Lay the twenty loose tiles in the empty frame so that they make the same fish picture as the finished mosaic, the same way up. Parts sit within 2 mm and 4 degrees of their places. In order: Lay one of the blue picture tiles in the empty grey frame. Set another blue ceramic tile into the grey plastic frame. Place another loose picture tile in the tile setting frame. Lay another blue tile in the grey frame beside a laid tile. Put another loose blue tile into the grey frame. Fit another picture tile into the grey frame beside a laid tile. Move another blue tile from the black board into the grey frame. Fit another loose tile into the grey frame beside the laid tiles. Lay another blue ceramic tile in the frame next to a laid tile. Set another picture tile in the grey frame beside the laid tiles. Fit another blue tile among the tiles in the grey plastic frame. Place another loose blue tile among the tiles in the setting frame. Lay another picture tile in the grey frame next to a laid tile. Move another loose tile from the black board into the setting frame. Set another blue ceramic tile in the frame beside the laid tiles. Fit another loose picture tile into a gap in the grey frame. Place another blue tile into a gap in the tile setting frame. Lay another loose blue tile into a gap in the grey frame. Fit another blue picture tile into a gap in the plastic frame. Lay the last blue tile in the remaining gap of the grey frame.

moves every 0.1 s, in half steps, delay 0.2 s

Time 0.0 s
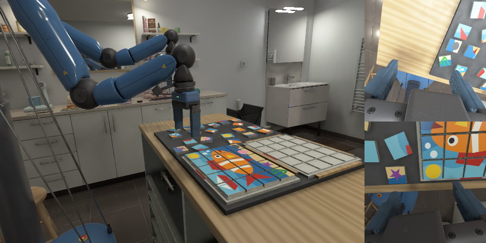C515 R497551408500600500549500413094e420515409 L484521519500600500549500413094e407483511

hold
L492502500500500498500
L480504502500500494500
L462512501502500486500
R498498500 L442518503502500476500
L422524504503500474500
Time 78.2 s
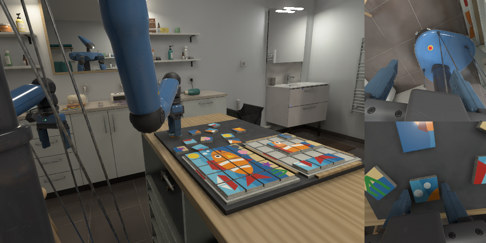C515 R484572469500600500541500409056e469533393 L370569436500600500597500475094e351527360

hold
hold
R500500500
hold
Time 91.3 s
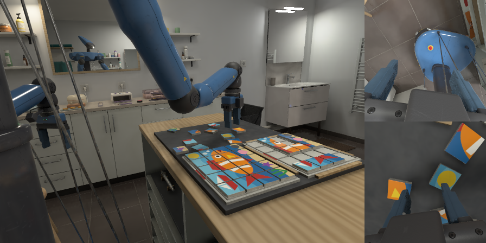C515 R542565469501600500430500428056e493523407 L370569436500600500597500475094e351527360

R439512543501486501500
R459510527500490500500
R475508515
R488504508501498501500
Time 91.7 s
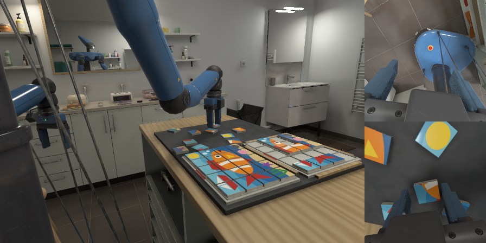C515 R528567478500600499438500421056e488523411 L370569436500600500597500475094e351527360

hold
hold
hold
hold
hold
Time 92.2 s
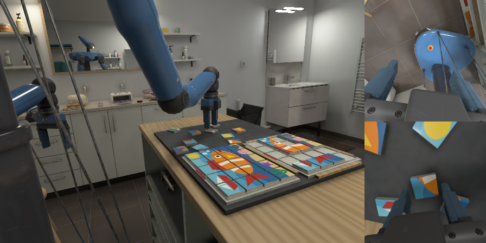C515 R526568479499600500439500421056e487523411 L370569436500600500597500475094e351526360

R501498499
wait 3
R500512500
R500524500
R500524500
R500518500
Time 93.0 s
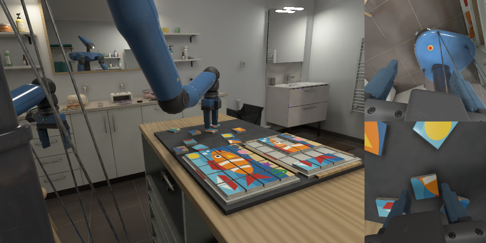C515 R526570479499600500439500421056e487524410 L370569436500600500597500475094e351527360

R500512500
R499508499500500500480
hold
R500500500
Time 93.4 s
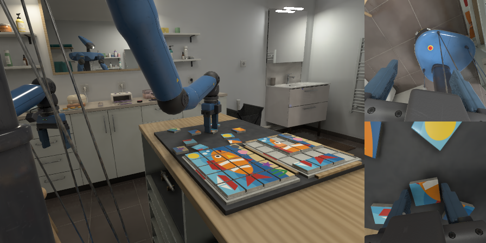C515 R526573479499600500439500421056e487524410 L370569436500600500597500475094e351526360

hold
hold
R500500500
R500498500
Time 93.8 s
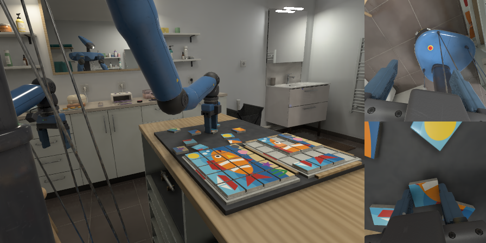C515 R526574479499600500439500421047e487524410 L370569436500600500597500475094e351527360

R500490500
R501478499
R507472490499492499500
R515472478499480499500
R526478460499466499500
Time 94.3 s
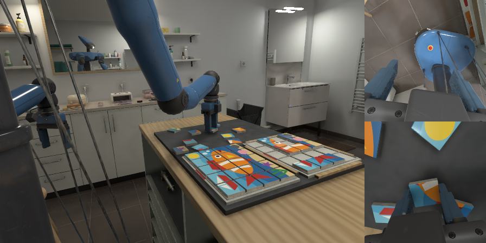C515 R527571479500600500440500420047e487524410 L370569436500600500597500475094e351527360

R539482442499450499500
R556484422499432499500
R566486406497418497500
R572492401496412498500
